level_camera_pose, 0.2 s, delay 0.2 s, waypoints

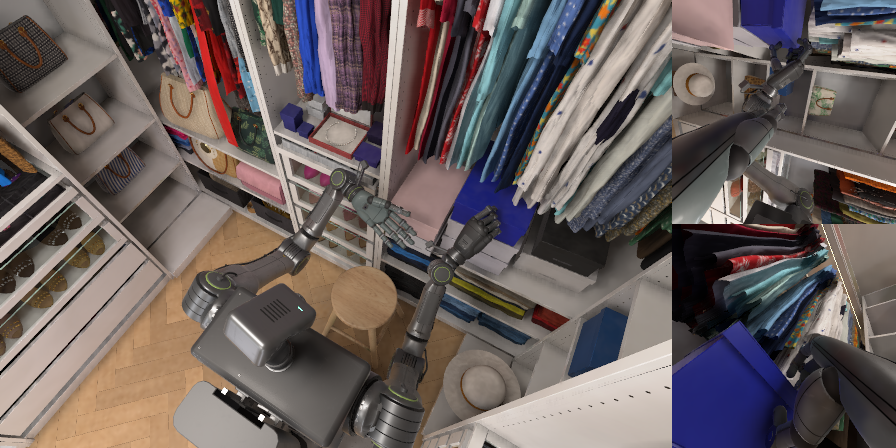R 449 1109 674, 81 19 56, 11 -98 18, 30, tips 19 23 128, 20 88 129, 7 52 89, -12 48 79, -25 47 71. L 90 1016 606, 8 -49 -87, -80 -56 24, 36, tips 66 -123 88, 32 -171 115, 5 -182 121, -21 -172 116, -47 -144 104. Camera 2107, -4 86 51, 100 5 0
R612777419581519556511402518030t500500500i500500500m500500500r500500500l500500500 L522754402508451413420444524036t500500500i500500500m500500500r500500500l500500500

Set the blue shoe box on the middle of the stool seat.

R613777419581519556511402518026t500503501i500497500r500500501l500500501 Ll499498497
